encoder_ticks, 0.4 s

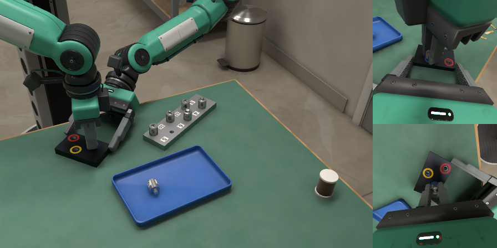R joints 103 25 -123 87 -75 63 166, 647 -145 30, 0 0 -100, -93 36 0, 18. L joints 60 20 -85 94 -151 26 37, 627 -137 17, 48 -77 -43, -85 -53 0, 100. Torso joints 619. Camera 1287 -364 594, -64 46 -62, 57 82 2
3219,2333,644,3032,1190,2770,3933,18,2734,2281,1079,3122,327,2348,2471,100,619

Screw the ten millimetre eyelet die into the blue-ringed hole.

3219,2333,644,3032,1191,2770,3933,33,2729,2279,1085,3123,319,2356,2475,110,619
